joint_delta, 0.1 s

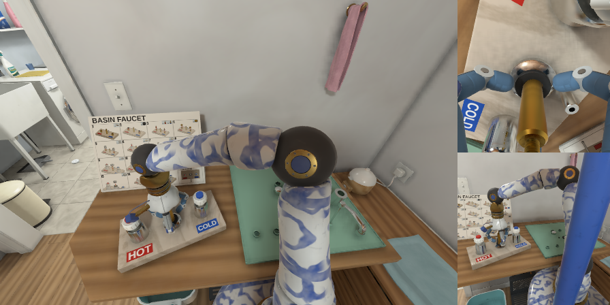R joints 14 25 73 106 -26 68 56, 354 282 55, 1 1 -100, 98 20 1, 45, tips 0 -31 133, 27 15 133, -26 15 132. Torso joints 374. Base. Camera 25 139 570, 77 -11 -62, -14 -99 0

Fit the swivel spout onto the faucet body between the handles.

R500500500498501502500501t500500501i501501501m499501501 B500500500
